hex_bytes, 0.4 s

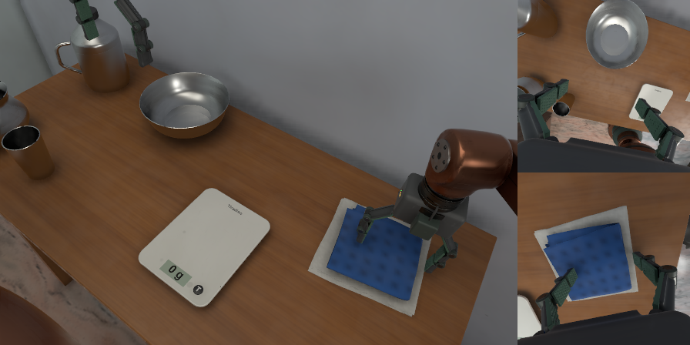R 276 634 360, -6 100 3, 90 7 -43, 120. L -256 397 645, 0 100 0, 81 0 -58, 138. Camera 664, 2 75 66, 100 -3 0

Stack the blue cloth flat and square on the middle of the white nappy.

7FB7FD7A680380B8131AC800800800800800800000
